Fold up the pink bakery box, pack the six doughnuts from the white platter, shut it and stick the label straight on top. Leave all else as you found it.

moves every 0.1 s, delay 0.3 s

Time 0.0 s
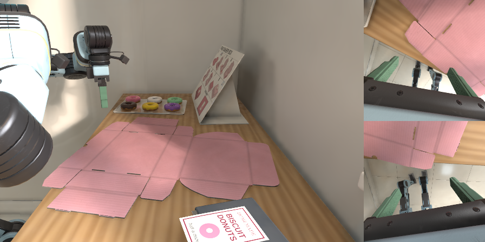C521 R417554390500600500530500405110e443535327 L433566472500600501530501405110e389542526

hold
R500497500 L500497500
R500490500e498487497 L500490500e499490500
R500482500e497476496 L500481500500500499500e498481499
R500475500500500499500e496471496 L500474500e498476498
R499474500e496472498 L500473500e499476497
R500474500e496473497 L500474500e498475497
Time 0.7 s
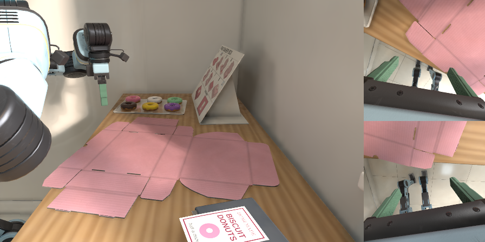C521 R417551390500600500530500405110e443533327 L433563472500600501530501405110e389541526

R500477500e496475496 L500478500e497477498
R500479500e495477496 L500480500e497479497
R500483500e495480496 L500483500e496481497
R501490500e495486496 L500490500e496486498
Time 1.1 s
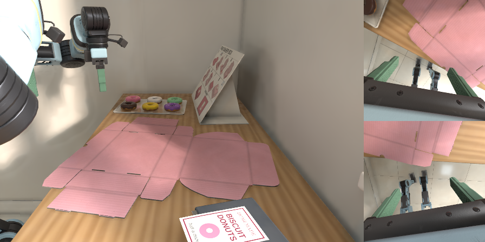C521 R416540390501600500530499405110e441520326 L433551472501600501530500405110e388530525

R500498500500500501500 L500499500500500501500
L500503500
R500500500
hold
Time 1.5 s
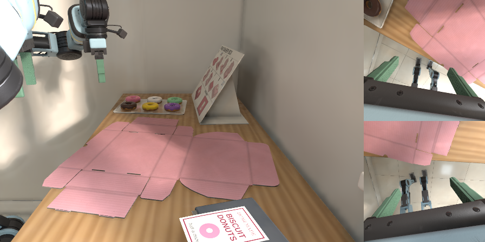C521 R417534390501600500530499405110e439511324 L433546472500600501530501405110e386522524

hold
B500501498
B499506488
B497514473
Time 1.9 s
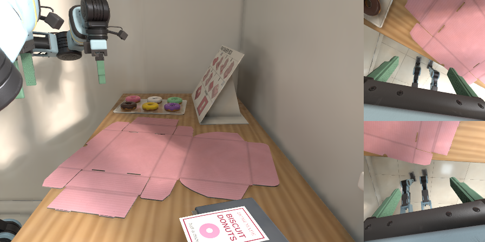C521 R416534390500600500530500405110e439512324 L433546472499600501530501405110e386522524

B496522458
B496528449
B496531444
B495531444
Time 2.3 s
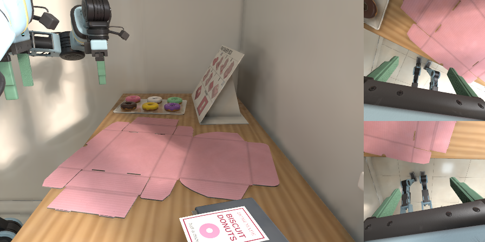C521 R414535388500600500525500403110e435512322 L435546469499600501525501403110e389522524

B496527449
B497521459
B498513473
B499506489
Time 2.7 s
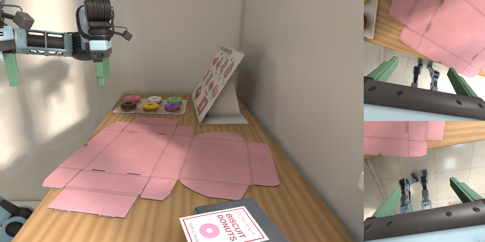C521 R404534387500600500508500400110e414512317 L438546463500600501509501400110e402522524

hold
hold
hold
hold
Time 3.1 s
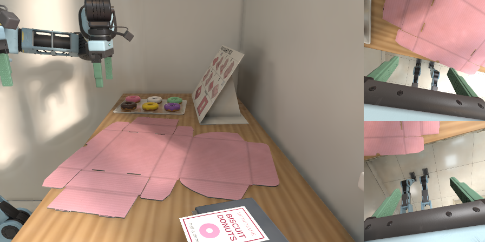C521 R400534386500600500502500400110e403512316 L439546460500600501502501400110e409522523

hold
R512506497500501500490e494496492 L510504505500501498490e498495506
R526513493500502500475e489492485 L520509510500502496474e496489512
R538518490500503500500e487490483 L530512516499503495500e494483516
R546521489500503500479e489491487 L536515519499503494479e494482516
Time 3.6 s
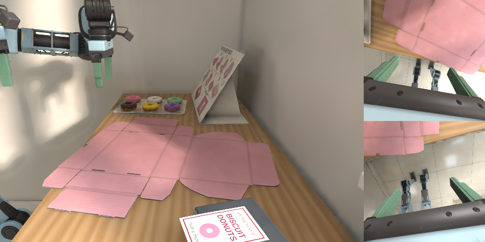C521 R400534386500600500502500400110e403512316 L439546460500600501502501400110e409522523

R550522487500504499500e493498492 L539516521499503492500e494490513
R550523487500504499482e498508498 L539517521499504492482e496501508
R550523487500504499500e502511502 L540516520499504492500
R551524487500503499482e505511506 L540517521499504492482
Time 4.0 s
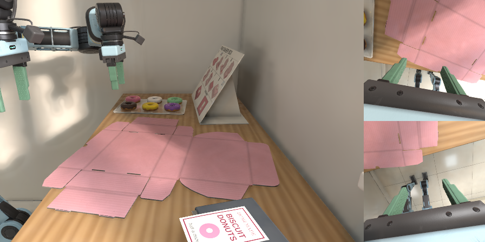C521 R415542382499600499498499400071e399508310 L451551466507600500498500400070e407516529

R551524487500503499500e506511507 L539516521499504492500
R551523488501504499482e508510510 L539516521499504492482
R550524488500504500500e511510515 L539517520499503492500
R551524488500504499486e513508518 L540518520500503492486
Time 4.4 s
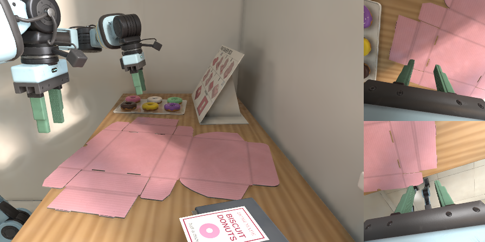C521 R437552376499600499492499400039e399512311 L468558475518598498492499400037e405517531

R550526488500504499500 L540522520500504492500
R547529487500503499493 L538526518499503493495
R541535488500502499500 L534531514499502495500
R534541488500502499500 L527538510500501497500
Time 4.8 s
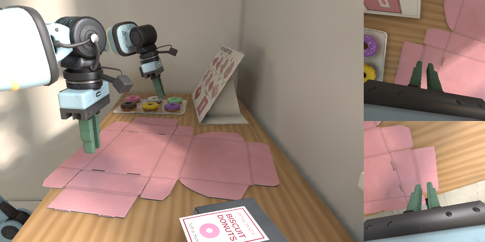C521 R458562370499600500487500401007e404516317 L485566484528596496487500401005e406520530

R523540491 L519535506500501498500
R514532494 L512528503
R506518497 L505515501
L501506499
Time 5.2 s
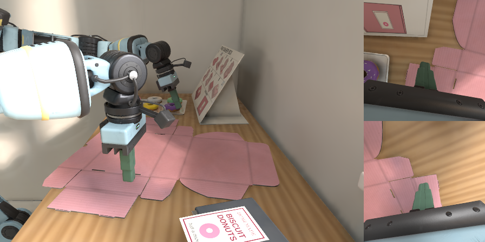C521 R476576364499600500483500402000e409522327 L499579490534594494483500401000e408526522

hold
hold
R499511500 L499509500
R498520500e499506501 L499518501500499500500
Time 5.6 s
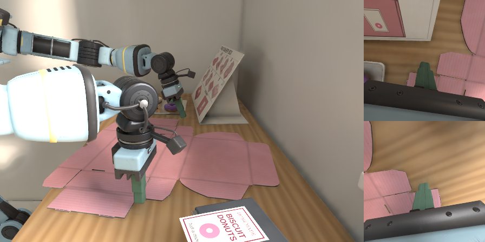C521 R480585362500600500483500402000e410525330 L502586491535593494482500402000e409529518

R498521500 L499520500
R500514500 L499515499
R499510500 L499510499
hold
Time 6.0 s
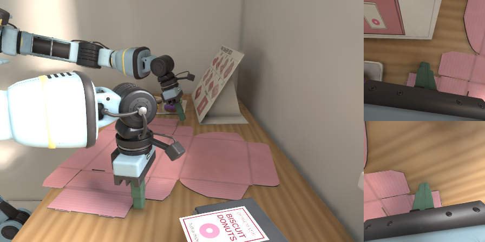C521 R479590362500600500482500402000e410527330 L502590491535593494483500401000e409531518

hold
R499508505 L497507493
R499506510 L494504487e500499502
R499504515 L490502483500500503500
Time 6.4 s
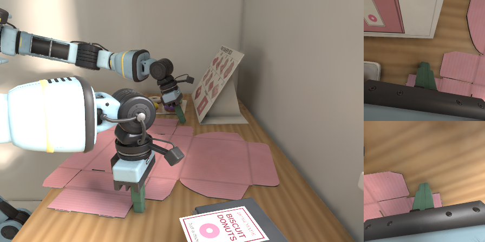C521 R479591362501600500482500402000e410528330 L502592491537593494483500401000e409532517

R499502519501498500500 L488500483499499504500
R499501515501495500500 L483500491499497507500
R499500510501491500500 L478500500500496510500
R501500505501487500500 L476500503501495512500
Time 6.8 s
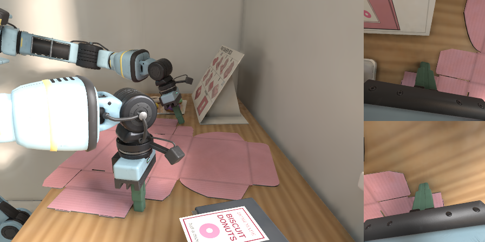C521 R479591364500600499482499402000e410528331 L500592488536593496484501401000e409532518

R503500502501487500500 L475501502501494512500
R502500500500492500500 L475501501500494512500
L475502501500494513500
L476502501500494513500
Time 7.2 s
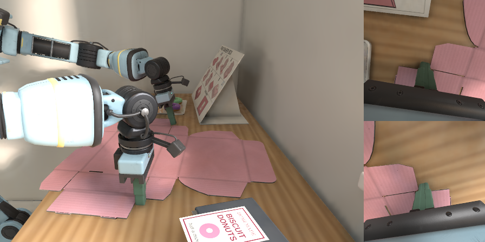C521 R479591368500600500495500400000e411528333 L491592487524597498490500401000e408531520

L479502500500495511500
L488501500500497506500
hold
L499500500500500501500
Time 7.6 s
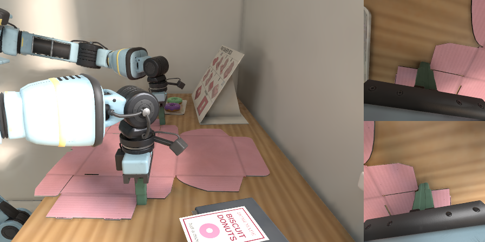C521 R480591368500600500502500400000e411528334 L481592487506600500499500400000e408531521

hold
hold
R506500499 L506500501
R511500499 L512500502
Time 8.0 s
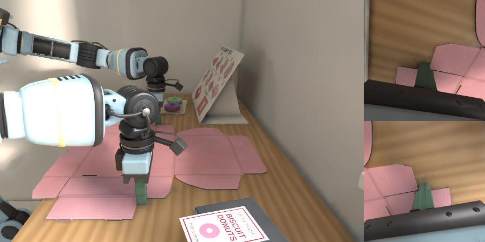C521 R480591368500600500502500400000e411528334 L477593487501600500502500400000e408531521

R513500500 L515500502
R512500501 L514501501
R508500505 L509500495
R503499510 L503500490
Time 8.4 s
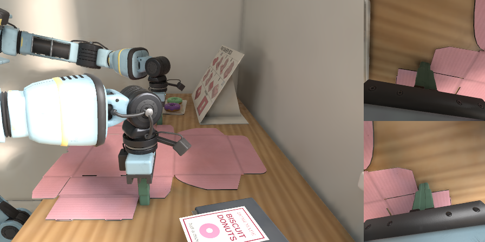C521 R482591368500600500502500400000e412528336 L480592488500600500502500400000e409531518

R500497509 L501498492
R499493508 L500493493
R500481511 L500480489e502488501
R500470514 L499469485
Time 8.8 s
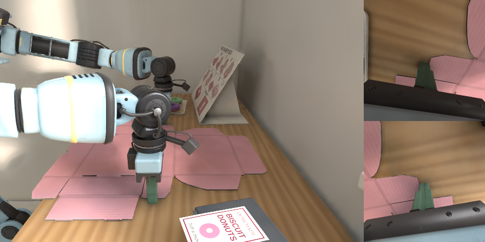C521 R485591369500600499501499400000e414527342 L484592487500600500502500400000e411530512

R499468518e503483502 L499468482
R499475518e503486504 L499476482
R499487512 L500488488
L500497494
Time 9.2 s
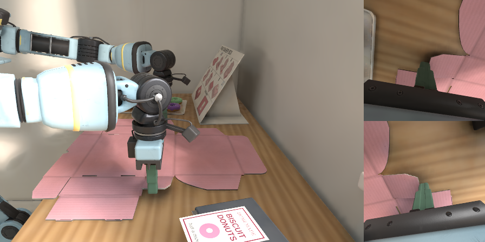C521 R485583371500600498501498400000e415524342 L484585485500600502503501400000e412525512

hold
hold
R498502491 L499504508
R494502480501500500517 L499507517
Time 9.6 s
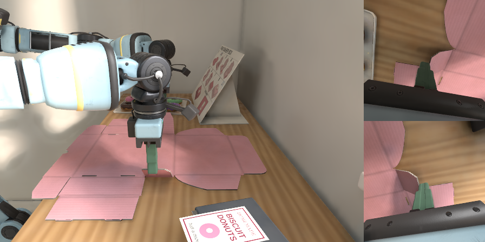C521 R485576375500600499501499400000e416520343 L484578481500600501502501400000e413522511

R482502481 L499511519494500499500
R470501493500500501534 L499514514488500497500
R470502509500500502500 L500518510485499496500
R477502522500500503522e498502497 L501518505484499496500
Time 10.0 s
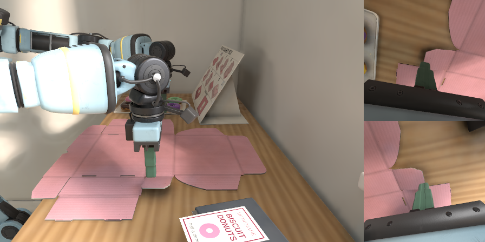C521 R484577371500600500501500400000e414521338 L484579484500600500502500400000e412523513

R484503530500500505500e504501511 L501518502484500496500
R488503533500500505520e508500519 L500516501485500497500
R488503535500500505500 L500510501490500498500
R488503535500500505521 L500504501
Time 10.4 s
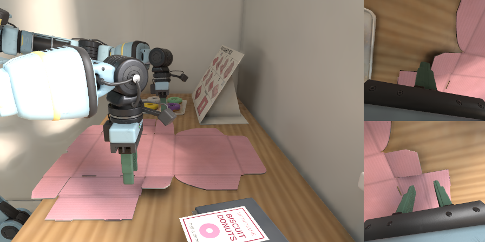C521 R473577374499600500501500400049e411522330 L483586488505598480502480402000e407530523

R489504534500500505500
R489504535500500505521
R490508537499500506500 L500500500
R491513538498500508509
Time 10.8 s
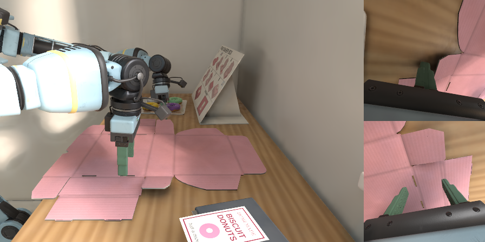C521 R468578386492600500501500400076e414523339 L484591489508594466501465406000e404535526

R494520532498500509500
R497525524498500508500
R499524513
R499518504499500501500
